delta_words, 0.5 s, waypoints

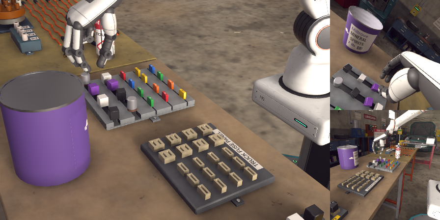R -176 442 958, -3 100 -2, -85 -3 -53, 20, tips 22 48 175, 33 90 177, 9 89 177, -14 57 91, -30 56 82. Base. Camera 532, 1 52 85, 100 -2 0

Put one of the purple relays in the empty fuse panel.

R left 4 down 42 near 3 tipleft 1 open 7t500494502i500501501m500502502r500500502l500500502 B500500500
